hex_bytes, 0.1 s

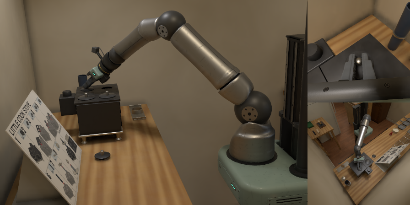R -316 406 1607, -70 63 32, 42 0 91, 12. Base. Camera 606, -2 30 95, 100 5 0

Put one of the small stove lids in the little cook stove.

800800800800800800FFF800800800
